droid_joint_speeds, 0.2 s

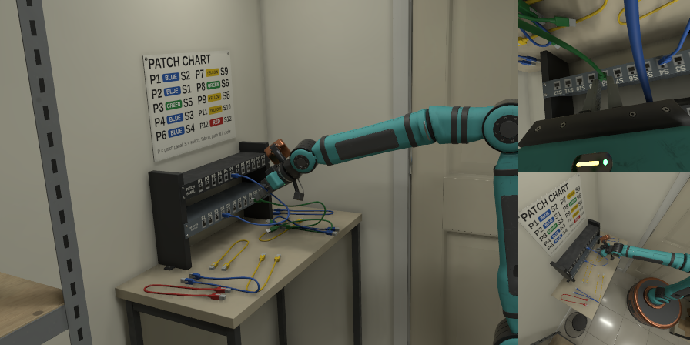R joints -9 1 104 -12 24 14, 824 107 143, 78 5 -62, -7 100 -1, 13. Camera -175 1374 599, 60 -76 -23, -79 -61 -6

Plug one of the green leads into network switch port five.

[-0.33, 0.07, -0.03, -0.62, 0.06, 0.78, 1.00]
